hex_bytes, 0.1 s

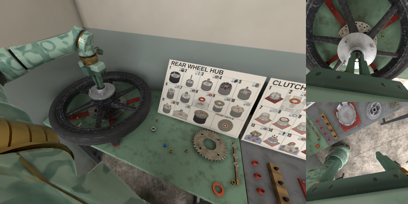R 522 188 -167, 0 100 1, 82 1 -57, 110. L -271 351 477, 0 100 0, 91 0 -42, 13. Base. Head 35 45. Camera 529, 0 71 71, 100 0 0

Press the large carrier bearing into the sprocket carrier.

800800800800800800000803800822800800800E26800800800800800
